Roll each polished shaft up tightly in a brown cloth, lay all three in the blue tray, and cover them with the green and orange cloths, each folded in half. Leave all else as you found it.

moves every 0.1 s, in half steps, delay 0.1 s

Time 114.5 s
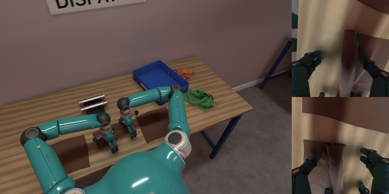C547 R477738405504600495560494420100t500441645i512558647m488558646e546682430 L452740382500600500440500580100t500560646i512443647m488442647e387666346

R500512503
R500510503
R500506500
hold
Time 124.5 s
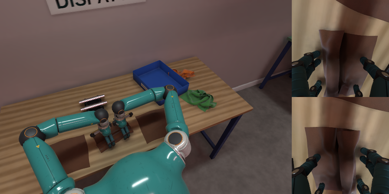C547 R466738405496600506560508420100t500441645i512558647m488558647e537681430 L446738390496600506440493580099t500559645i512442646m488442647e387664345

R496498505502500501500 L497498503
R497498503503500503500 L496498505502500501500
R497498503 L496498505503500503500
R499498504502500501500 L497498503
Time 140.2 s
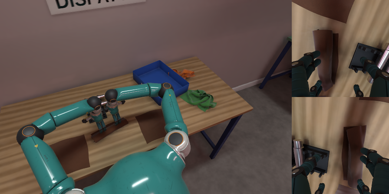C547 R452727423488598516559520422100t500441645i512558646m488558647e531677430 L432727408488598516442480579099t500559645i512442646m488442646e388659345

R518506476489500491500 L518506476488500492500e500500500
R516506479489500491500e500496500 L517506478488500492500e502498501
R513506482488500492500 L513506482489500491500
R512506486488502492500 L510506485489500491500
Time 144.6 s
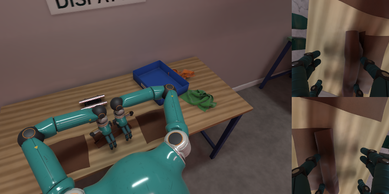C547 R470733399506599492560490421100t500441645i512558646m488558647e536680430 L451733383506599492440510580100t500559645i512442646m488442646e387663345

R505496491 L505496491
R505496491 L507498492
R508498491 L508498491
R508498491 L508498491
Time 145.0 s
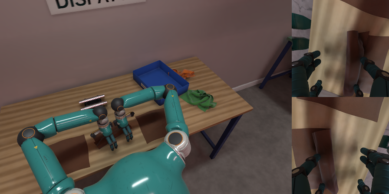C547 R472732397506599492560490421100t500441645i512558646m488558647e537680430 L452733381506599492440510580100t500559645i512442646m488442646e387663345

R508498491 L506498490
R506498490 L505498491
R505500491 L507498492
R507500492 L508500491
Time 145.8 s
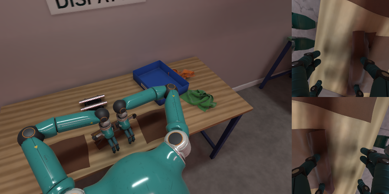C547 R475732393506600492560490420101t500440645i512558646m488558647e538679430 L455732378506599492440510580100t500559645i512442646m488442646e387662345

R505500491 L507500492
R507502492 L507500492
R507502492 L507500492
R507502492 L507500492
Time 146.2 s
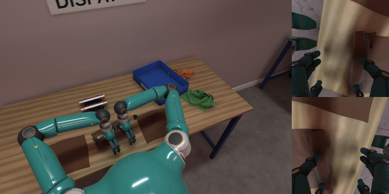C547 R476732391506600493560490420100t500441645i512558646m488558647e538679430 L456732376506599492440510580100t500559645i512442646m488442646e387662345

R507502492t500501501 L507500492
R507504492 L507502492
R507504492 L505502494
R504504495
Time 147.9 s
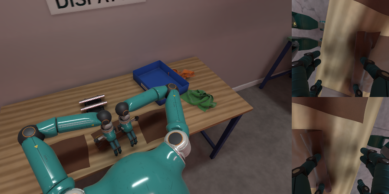C547 R478731389506600492560490421099t500442646i512558646m488558647e539678430 L458731373506599492440510580100t500559645i512442646m488442646e388661345

R491498511 L491498511
R490498515 L488498514
R488500516 L488500516
R488500516 L488500516
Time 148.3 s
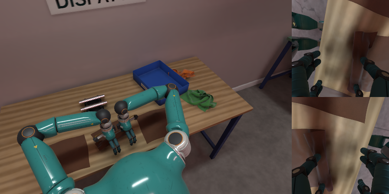C547 R476730391506599492560490421100t500441646i512558646m488558647e538678430 L457730375506599492440511580100t500559645i512442646m488442646e387661345

R490502515 L488502514
R491506513 L488506514
R489510512 L491510513
R491512511 L492512512
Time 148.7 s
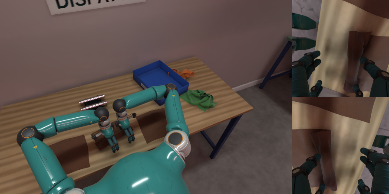C547 R474731394507599492560490421100t500441646i512558646m488558647e537679430 L454731379506599492440511580100t500559645i512442646m488442646e387662345

R493514508 L494512510
R498514506 L496514505
R499512502 L499514502
R500512500e504500501 L500512500
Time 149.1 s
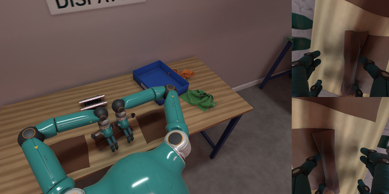C547 R473734396506599492560490421100t500441646i512558646m488558647e537681430 L453734381506599492440511580100t500559645i512442646m488442646e387664345

R500512500 L500512500
R500508500 L501510498
R501504498
R503502497 L503502497
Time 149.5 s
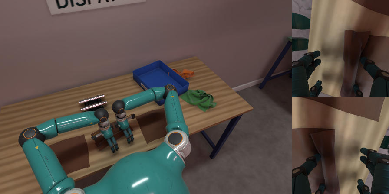C547 R472736396506599492560490421100t500441646i512558646m488558647e537681430 L453736380506599492440510580100t500559645i512442646m488442646e387665345

R503502497
R503502497 L503502497
R501504498 L503502497
R501504498 L501504498
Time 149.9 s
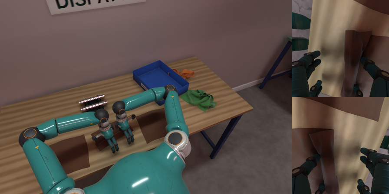C547 R473736395506599492560490421100t500441646i512558646m488558647e537682430 L453737380506599492440510580100t500559645i512442646m488442646e387665345

R501504498 L501504498
R501504498 L501504498e504492501
R501504498 L501506498e504492501
R501504498 L500504500e502500501
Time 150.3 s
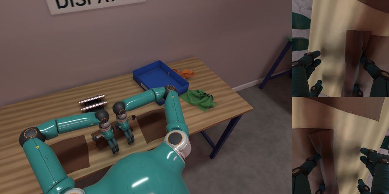C547 R473737395506599492560490421100t500441646i512558646m488558647e537682430 L454738380506599492440510580100t500559645i512442646m488442646e387664346

R501506498 L500506500e499508502
R500504500 L500504500
R500502500 L500502500
hold
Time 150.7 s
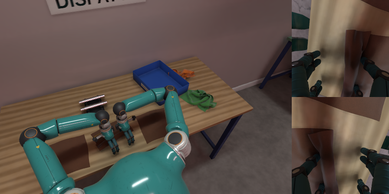C547 R473738395506599492560490421100t500441646i512558646m488558647e538683430 L454739379506599492441510580100t500559645i512442646m488442646e387665346

R500502500
hold
hold
R497498503 L497498503502500501500
R495496506502500501500 L495496506
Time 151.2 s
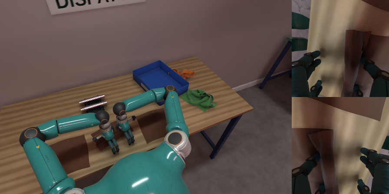C547 R473738395506599492560490421100t500441646i512558646m488558647e537683430 L454739380506599492441510580100t500559645i512442646m488442646e387665346

R492496509 L492496509502500501500
R492494509503500503500 L492494509503500503500
R492492509505500504500 L492492509505500504500
R494492510506500505500 L495492509506500505500
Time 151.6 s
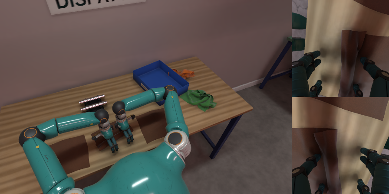C547 R471737397504600494560493420100t500441646i512558646m488558647e537682430 L452737382504600494440507580100t500559645i512442646m488442646e387664345

R494492510508500507500 L495492509508500507500
R492490509509500508500 L493492508508500507500
R492490509509500508500 L492490509510500506500
R492490509510500506500 L492490509510500506500
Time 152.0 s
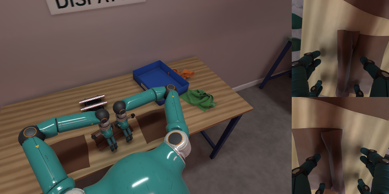C547 R470735399499600501560501420100t500441646i512558646m488558647e538681430 L450735384500600501440499580100t500559645i512442646m488442646e388662345

R494490510510500506500 L494490510510500506500
R492490509511500509500 L494490510511500509500
R492490509511500509500 L492490512512500511500
R492490509512500508500 L492490509512500508500
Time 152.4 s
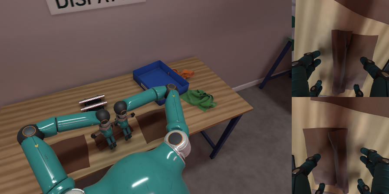C547 R468733401493599509560511421100t500441646i512558646m488558647e538679430 L449733386493599509441489580100t500559645i512442646m488442646e389659345

R494492510512500508500 L492492509512500508500
R492494509511500509500 L492494509511500509500
R492496509509500508500 L494496510509500508500
R494498510508500507500 L494498510508500507500
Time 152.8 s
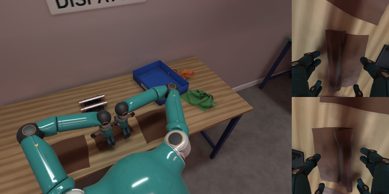C547 R466731404487598517559521422100t500441646i512558646m488558647e539678430 L447732389488598517442479578100t500559645i512442646m488442646e389657345

R494500510507500504500 L491500511506500505500
R494500510506500502500 L492500509505500504500
R492500509505500504500 L494500510506500502500
R492500509505500504500 L494500510506500502500
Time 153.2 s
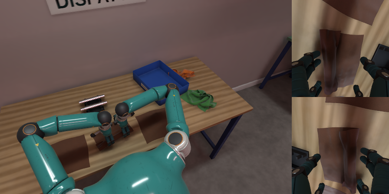C547 R465731406485597520558525423100t500441646i512558646m488558647e539678430 L445732391485597520442475578100t500559645i512442646m488442646e390656345

R495502509 L493502508
R496502507 L495502506
R496504505 L496502505
R496502505 L496502505
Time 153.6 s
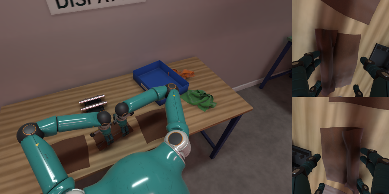C547 R464731408484596522558527423100t500441646i512558646m488558647e539678430 L444732392484596522442473577100t500559645i512442646m488442646e389656345

R496500505 L496502505
R496500505 L496500505
R495500506 L496498507
R495498506 L496498507
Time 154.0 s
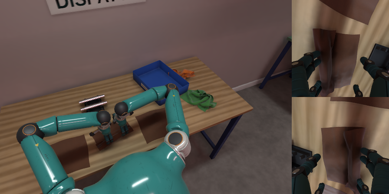C547 R463732409484596522558527423100t500441646i512558646m488558647e539679430 L443732393484596522442473577100t500559645i512442646m488442646e389657345

R495496506 L496498505
R495496506 L496496505
R496498507 L495496506
R496498507 L495498506
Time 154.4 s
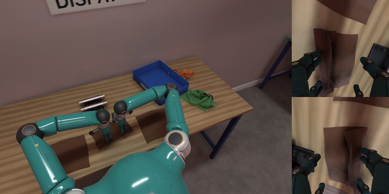C547 R462731410484596522558527423101t500441646i512558646m488558647e538678430 L442731395484596522442473577100t500559645i512442646m488442646e389657344

R495498506 L495498506
R495498506 L495498509498500499500
R495498506498500499500 L495498509
R493498508 L495498506e501494498
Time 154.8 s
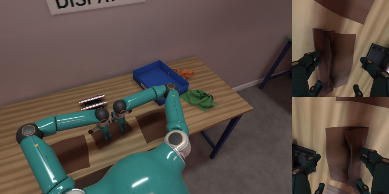C547 R461730411484596522558527423101t500441646i512558646m488558647e538678430 L441731396484596521442473577100t500559645i512442646m488442646e389657344

R493498508 L495498506
R496500507 L495498506
R496500507 L493500508
R495500509 L493498508
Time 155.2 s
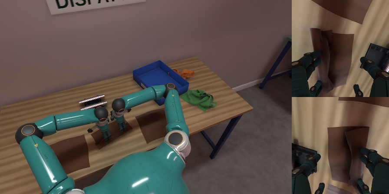C547 R460730413484597521558526423101t500441646i512558646m488558647e537678430 L440730398484596522442473577100t500559645i512442646m488442646e389656344

R493500508 L495500506
R495500506 L496500507
R493500508 L495500509
R495500509 L493500508498500499500
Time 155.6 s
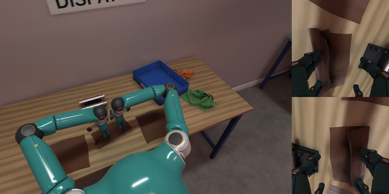C547 R458730415484597521558526423101t500441646i512558646m488559647e536678430 L439730399484596522442473577100t500559645i512442646m488442646e388657344

R495502509 L493500508
R493502508500500500500m500499500 L493498508
R493502508 L496500507
R495502509 L496500507
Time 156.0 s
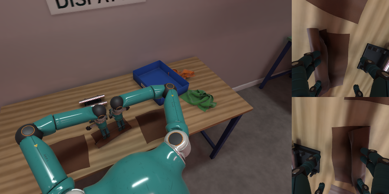C547 R457729416485597520558525423100t500441646i512558646m488558646e536678430 L438730401485597521442474577100t500559645i512442646m488442646e388657344

R495502509i500499501 L493500508
R493502508500500500500 L493500508
R493504508i500499501 L493500508
R493504508 L496500507
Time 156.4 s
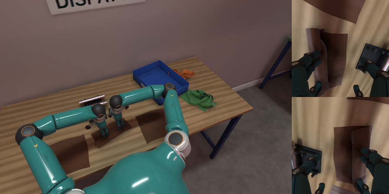C547 R456729418485597520558525423101t500441646i512560647m488559646e535678430 L436730402485597521442474577100t500559645i512442646m488442646e388657344

R493504508m500498501 L496502507
R495504509i500497501 L493502508
R495506509m500497501e500496500 L493502508498500499500
R492506509i500496501m500496501 L493500508
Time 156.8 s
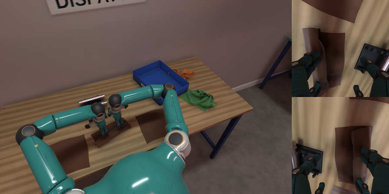C547 R455729419485597519558524423102t500441646i512560647m488560646e535678430 L435731404485597520442475577100t500559645i512442646m488442646e388658344

R493508508 L496500507
R495508509i500496500m500496501 L496502507
R495510509 L495502506
R496510507502500501500i500497500 L495502506
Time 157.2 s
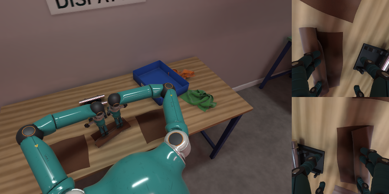C547 R454729420485597519558524423099t500441646i512557647m488556647e534677430 L435731405486597520442475578100t500559645i512442646m488442646e388659344

R498510506 L495502506
R498510506i500500501m500501500 L496502507
R499510507i500501501m500502500 L496502507
R499510507i500503501m500503499 L496502505
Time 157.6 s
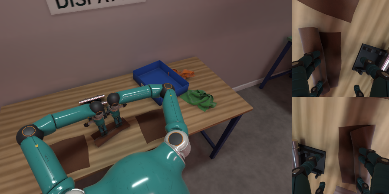C547 R453730422485597519558524422096t500441646i512554647m488555647e533678430 L433731407486597520442475578100t500559645i512442646m488442646e388659345

Ri500504500m500504499
Ri500504500
Ri500505499
Rm500502499
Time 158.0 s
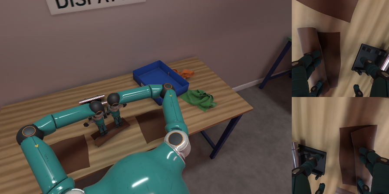C547 R453731422485597520558525423098t500441646i512555647m488557647e533678430 L433731407485597520442475578100t500559645i512442646m488442646e388659345

R500502500500500500500i500505499
Ri500505499m500502500
R500500497m500501500 L500498500
R501492496498500499500i500505499 L501490498497500500500
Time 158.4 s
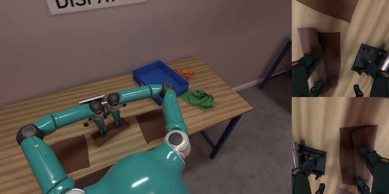C547 R453730422485597519558524423100t500441646i512558647m488559646e533678430 L433731407485597520442475578100t500559645i512442646m488442646e388659345

R501484496m500499500 L503482497496500499500
R504484495497500497500i500501500 L505484497495500496500
R505490494495500496500i500498500 L505490494494500495500
R508496491494500495500 L506496490494500495500
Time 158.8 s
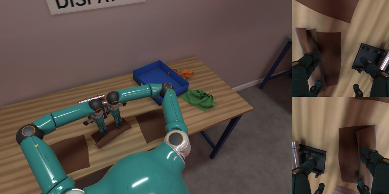C547 R454728421487598517559521422101t500441646i512561646m488558646e533677430 L434728406488598517441479578100t500559645i512442646m488442646e388658344

R509500487491500495500i500498500 L509500487494500495500
R513500482491500495500 L513502482492500493500
R517502480492502493500 L516502479491500495500
R518504476492500493500 L518504476491500495500
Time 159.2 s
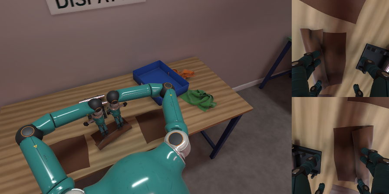C547 R456728418491599512560515421101t500441646i512559646m488558646e533677430 L436728403491599512441485579100t500559645i512442646m488442646e388659344

R518504476492500493500 L521504476492500493500
R520504475492500493500 L518504476492500493500
R518504476492500493500 L517504478492500493500e498500499
R516506479490500494500 L516506479490500494500e502500501
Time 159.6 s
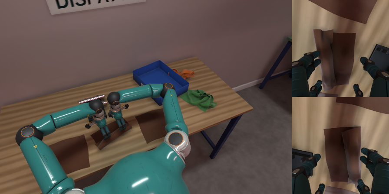C547 R460729412496600506560508420101t500441646i512559646m488558646e534677430 L440729397495600506440492580100t500559645i512442646m488442646e387659344

R513506482490500494500 L513506482490500494500
R510508485490500494500 L512510484491500492500
R510510485491500492500 L512512486491500492500
R509512487491500492500 L511512488490500494500
